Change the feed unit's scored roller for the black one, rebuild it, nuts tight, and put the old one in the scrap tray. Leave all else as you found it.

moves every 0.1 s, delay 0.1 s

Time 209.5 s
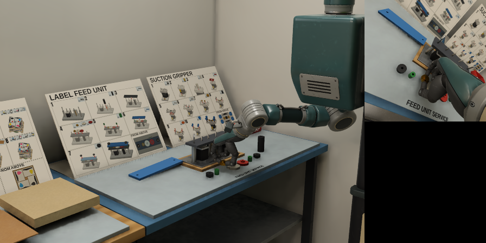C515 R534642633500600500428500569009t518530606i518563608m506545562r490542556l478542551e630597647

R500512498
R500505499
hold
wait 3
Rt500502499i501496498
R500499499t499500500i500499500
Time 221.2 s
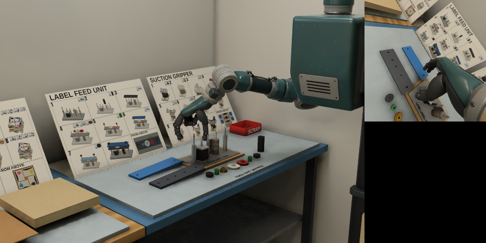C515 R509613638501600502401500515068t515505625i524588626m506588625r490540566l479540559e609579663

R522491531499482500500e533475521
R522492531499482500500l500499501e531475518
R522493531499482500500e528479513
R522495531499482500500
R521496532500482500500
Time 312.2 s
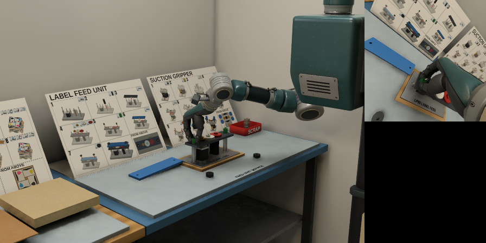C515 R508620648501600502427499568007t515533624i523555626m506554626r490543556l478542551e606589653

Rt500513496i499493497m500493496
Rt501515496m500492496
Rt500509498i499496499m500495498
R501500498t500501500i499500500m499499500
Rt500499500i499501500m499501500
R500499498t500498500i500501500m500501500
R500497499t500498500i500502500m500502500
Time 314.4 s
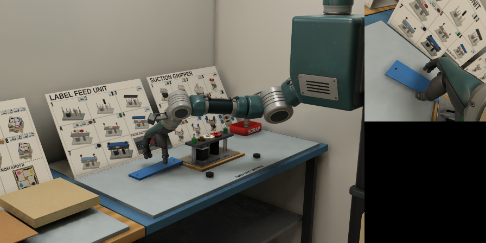C515 R477632634503600503428501569068t515505625i523588626m506588626r490541566l478540559e575586636

hold
hold
R500503500501500500500
R500508500501499499500
R500513499
R501515499
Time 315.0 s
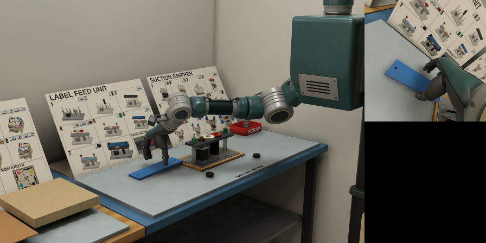C515 R477635635504600503427501569068t515505625i523588626m506588626r490541566l478539559e575587635

R501514499
R501511499
R500507498
R500504499
hold
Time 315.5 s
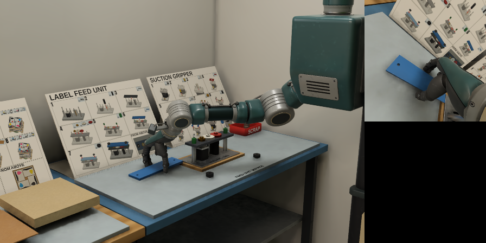C515 R477640634504600504427501569068t515505625i523588626m506588626r490541566l478539559e576588634

Ri501501500
Rt500502500i501499500m500497500
Rt500504500i500496500m500495500
Ri500496500m500495500
Rt500504500i500496500m500495500
Rt500504500i500496500m500495500
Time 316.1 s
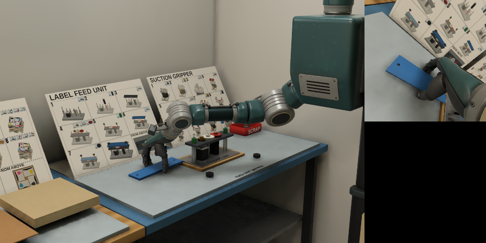C515 R477640635504600504427500569061t515509625i524587626m506583626r490541566l478539559e576588634

Rt500504500i500495500m500495500
Rt500504500m500495500
Rt500499500i500495500m500500499
Ri500495500
Ri500495500
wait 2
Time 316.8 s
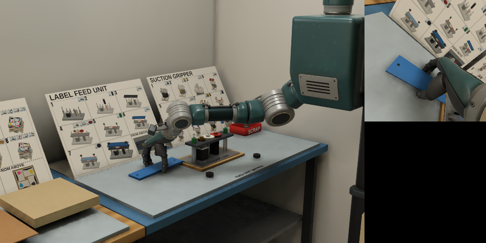C515 R477640635504600504427500569056t515510625i524582626m506580625r490541566l478539559e576588634

Ri500495500
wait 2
Rt500505500i500498500m500498500
Rt501513499i499494499m500495499r500500498l501501498
Rt501520497i499491499m500491498r500500497
Rt501519497i499490499m500490498l501500497
Rt501520497i499489499m500487498r500500497l500500498
Ri499488499r500500497l500500498
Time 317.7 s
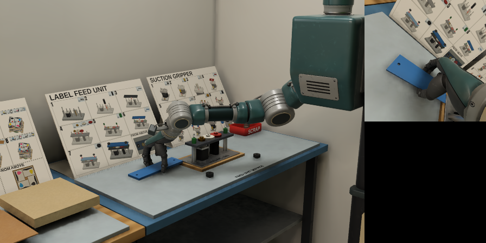C515 R477640635504600504427500569051t516514624i524580625m506580625r490540563l479539556e576588634

Rl500500498
Rr500500497l501501498
R501500498
R501497498t500520497r500501497l500501498
R501491499
R500480500
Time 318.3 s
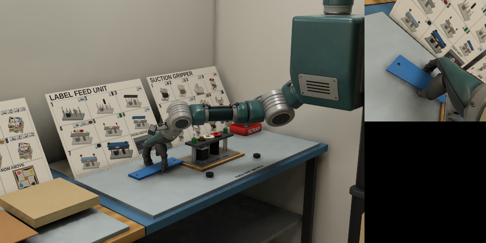C515 R477640634504600504427501569051t515513625i523579625m506579625r490541558l479541553e576588634

R500469500500500501500i500490499r499501498l500501498e497491510
R502458500e498488513
R506452503e500488515
R515454511499500501500e508491519
R524460518e517494524
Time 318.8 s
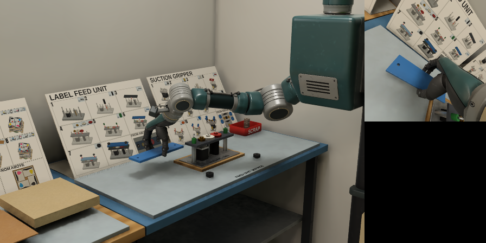C515 R479621636503600503427500569051t515513625i524579626m506579625r490542556l478542551e577584641

R533469525e526496526
R537476528e531498526
R540483530499500501500e537500525
R541488531e540500523
R541491531e541498521
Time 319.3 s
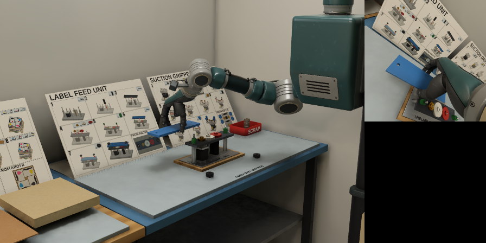C515 R496608650501600502427500569051t515513625i524579626m506579625r490542556l478542551e594583655

R540493531500500500500
R538497529
R535501526499500500500
R526507518
R516510511
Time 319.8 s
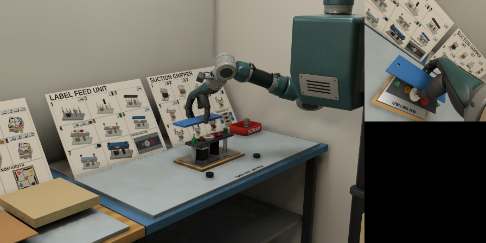C515 R516607666500600500428500569051t515513625i524579626m506579625r490542556l478542551e614582662

R506509504
R502506501
R500503499
Rt502521497m499488497r500501500
hold
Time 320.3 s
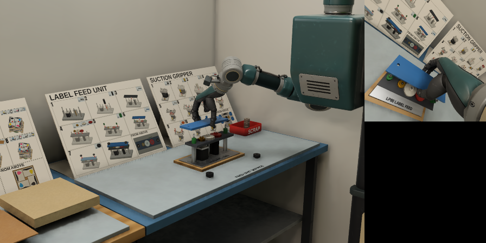C515 R518611669501600500427500569051t515513625i524579626m506579625r490542556l478542551e617583661

hold
hold
R501499497
R502500496
R504501495501500501500
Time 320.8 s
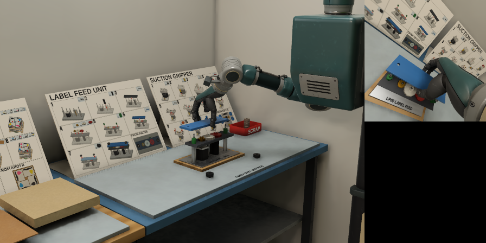C515 R519611668500600500427500569051t516513625i524579626m506579625r490543556l478542551e617583661

R504501495
R505501494
R504501494
R504501495
R504501495501500500500
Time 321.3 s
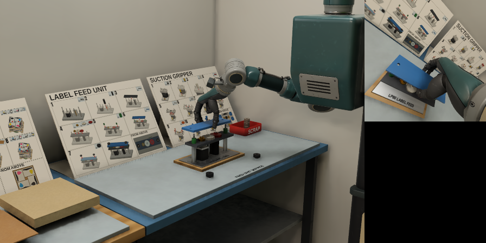C515 R521612666500600501428499569051t516513625i524579626m506579625r490543556l478542551e620584661

R505501495
R504501494
R504501494
R503502495
R502503497
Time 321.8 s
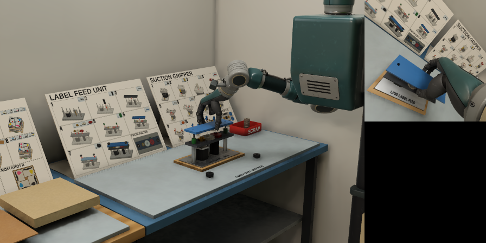C515 R523613664499600501428499569051t516513625i524579626m506579625r490543556l478542551e622585660

R500504499
R500505499501501500500
R500505499
R500505498500500500500
R500506498e502499501
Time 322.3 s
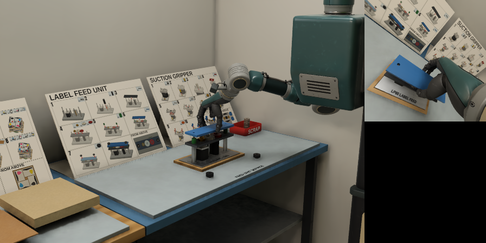C515 R523615664499600502428498569051t516513625i524579626m506579625r490543556l478542551e622586659

R500506498t500521497i499491499
R500505499
hold
R500499499
hold
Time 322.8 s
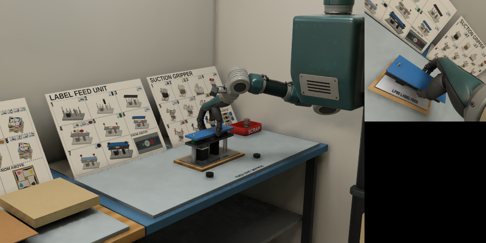C515 R523618664499600502428498569051t515513625i524579626m506579625r490543556l478542551e623586659

hold
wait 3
Rt501520497m500488497
Rt500510499i500496500m500494499
Rt500499500i500501500m500500501
R500498499m500501500
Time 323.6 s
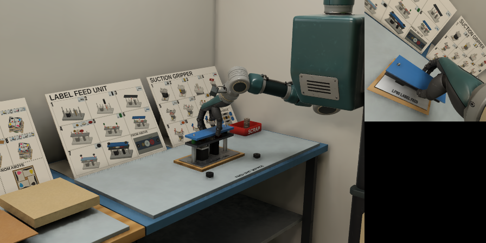C515 R523617664499600502428498569053t515512625i524580626m506579626r490543556l478542551e623586659

R500497498t500499500i500502500m500502500
R500494498t500499500i500502500m500502499
R500491497t500497500i500503500m500503500
R500487490500498500500t500493500i500507500m500507500r500498503l500499501
R499486480500497500500t500495500r500498506l501498505
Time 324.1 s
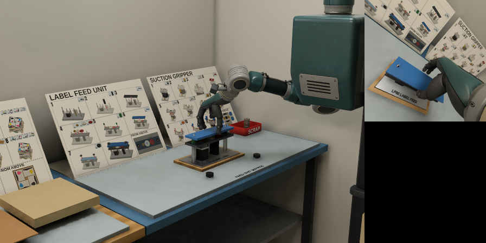C515 R523614663499600502427498569061t515508625i524584626m506584626r490542557l478542551e622585660

R498488467500495500500r500498506l500498504
R497493456500494500500r500500503l501498504
R497497450500494499500r500500502l500499504
R497501448499494499500r500500502
R497507449499493499500r500500502
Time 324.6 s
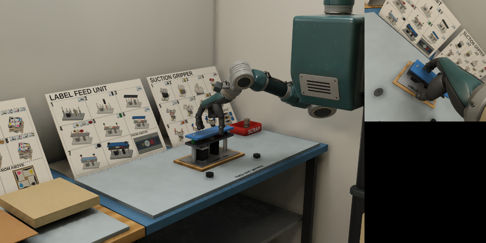C515 R522611641499600501421499561068t515505625i524588626m506588626r490540563l478539558e616589656

R497513451499493500500r500500502l501500502e490511486
R497523457500493500500r500500502e495512486
R497531463500493500500e500513486
R499537474500494499500e506511488
R499536485499495500500
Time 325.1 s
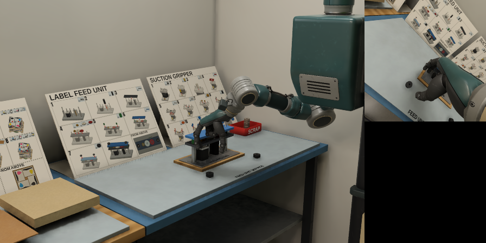C515 R521623621500600501414499551068t515505625i524588626m506588626r490540566l479539560e614595648

R500529493499496500500
R500520497
R500510498500499500500
hold
hold
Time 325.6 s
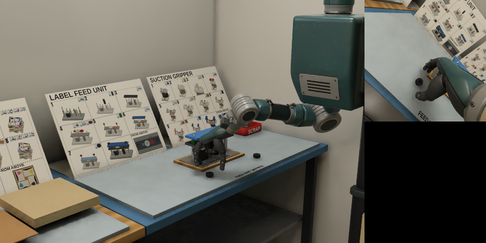C515 R522633619500600500412500548068t515505625i524588626m506588626r490540566l479539560e617597646

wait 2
Ri499501500m500499500
Rt500496500i497505500m499488496
Rt500490500i495512500m499465480
Rt500485499i493515499m500460462
Rt500487498i494511498m501472459
Rm501489474
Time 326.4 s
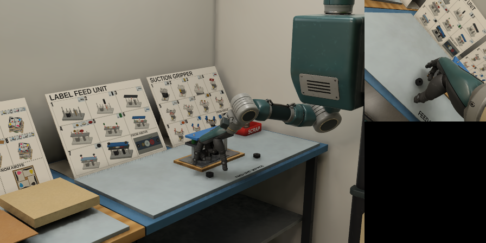C515 R522632619500600500412500548070t515490624i517604624m505546589r490540566l479539560e617597646

hold
Rm500499494
Rm500500495
R500501499t500511502i499495502
R500502499t500516502i499490502
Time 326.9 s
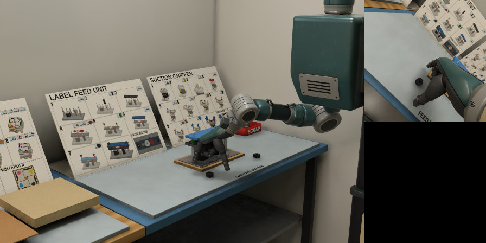C515 R521633619500600500412500548069t515490623i515605624m506543575r490540566l479539560e617597646

R500503500t500515501i500489501
R500503500t500511500i500491500
R500503499t500510500
R500503499t500512500i500492499
R500504499t500512500i500490500
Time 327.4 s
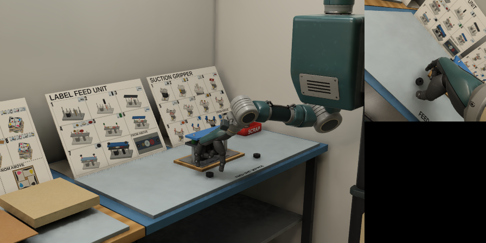C515 R522634620500600500412500548042t515510625i515590626m506543574r490540566l479539560e617597646

R500504500t500510500i500489500
R500504499t500507500i500488500
R499503499t500501500i500490500
R499503499t500502500i500494500
R500503500t500502499i500496499
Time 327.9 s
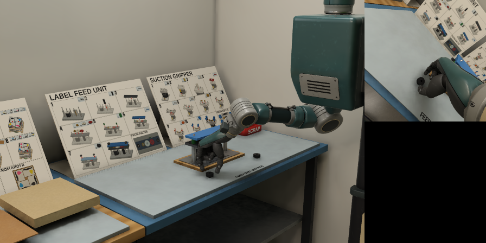C515 R521636620500600500412500548022t515521625i515573626m506543574r490540566l479539560e618598646

R500503499t501509498i501492498m500500498r500500498l500501498
R500503499t500501500i500499500m500501500r500500501l500501500
R500504499m500500501r500500501
R500507499l500500501
R500507499
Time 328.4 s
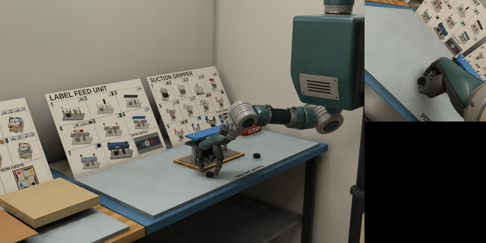C515 R521639620500600500412500548018t515524625i515571625m506543574r490540566l479539560e618598645

R500504499t500499500
R500502499
hold
hold
Rt500504500i500497500
Rt500506500i500495500
